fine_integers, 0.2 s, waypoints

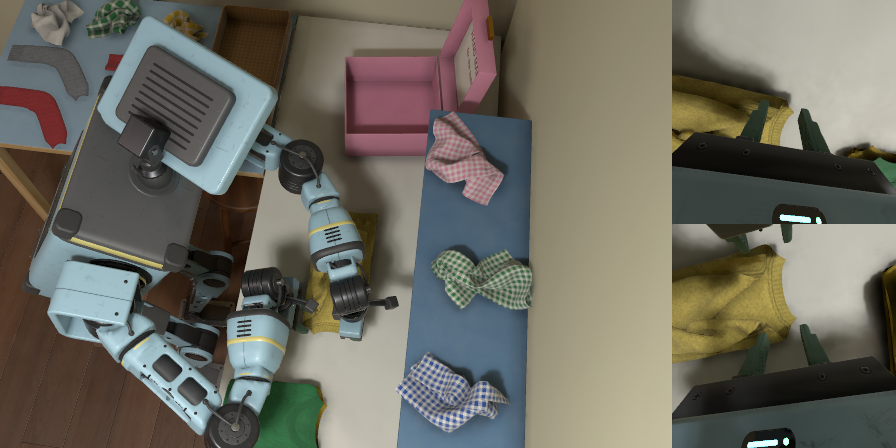R 422 -130 826, 38 0 -93, 0 -100 0, 44. L 546 -132 826, 10 1 -99, -2 -100 -1, 42. Base. Camera 578 -639 2399, -7 43 -90, 99 13 -1
42199,-13029,82559,-30810,-13,-6062,4383,54618,-13236,82600,-31291,292,-1571,4229,0,0,0

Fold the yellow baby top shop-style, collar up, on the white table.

42201,-13029,82556,-30810,-12,-6061,4383,54609,-13218,82619,-31306,298,-1576,4229,-10,2,-1
